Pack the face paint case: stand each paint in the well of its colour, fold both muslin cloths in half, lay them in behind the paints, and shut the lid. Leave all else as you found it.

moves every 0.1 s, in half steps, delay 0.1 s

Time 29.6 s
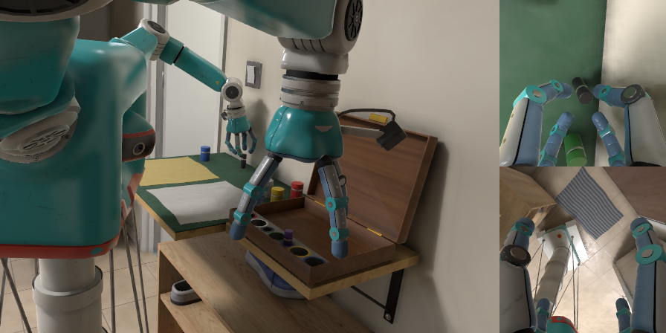C517 R513549359500600500416500446126t500427623i572500623m500572623r428500623e471488301 L498594599523596515519481596036t500524623i525500623m500475623r475500623e422509577

L506520505t500496500i495500500m500505500r505500500
L499512502502500501500t500496500i495500500m500505500r505500500
Lt500496500i495500500m500505500r505500500
Lt500495500i495500500m500505500r505500500
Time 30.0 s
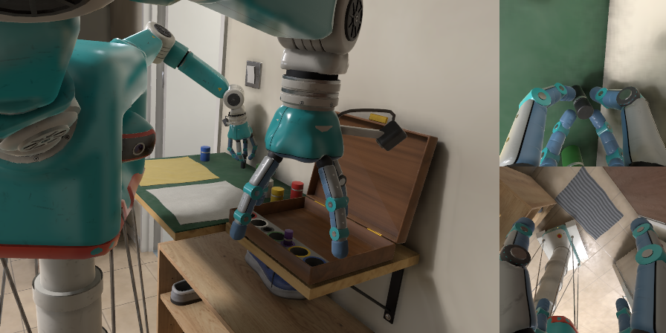C517 R513549359500600500416500446126t500427623i572500623m500572623r428500623e471488301 L499599600523596516519480596026t500520623i520500623m500480623r480500623e426511577

Li495500500m500506500r505500500
L500498500t500495500i495500500m500506500r505500500
Lt500495500i495500500m500506500r506500500
Lt500501500i499500500m500501500r506500500
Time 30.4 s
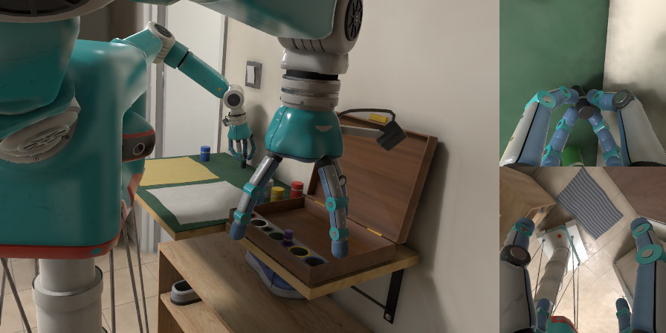C517 R513549359500600500416500446126t500427623i572500623m500572623r428500623e471488301 L499598600523596516519480596016t500515623i515500624m500485624r485500624e426511577

Lt500497498i494500497m500507496r506500497
Lt500493496i488500494m500512493r511500494
Lt500490495i486500492m500514492r513500492
Lt500493496i489500494m500511494r510500494
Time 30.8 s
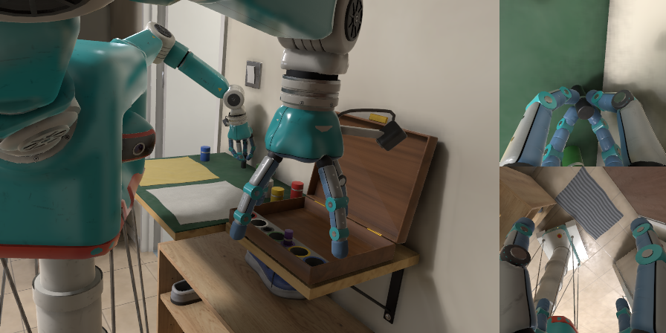C517 R514549359500600500416500446126t500427623i572500623m500572623r428500623e471488301 L499599600523596516519480596014t500514623i514500623m500487623r487500624e426511577

Lt500494497m500510495
hold
L500494500
L498478499
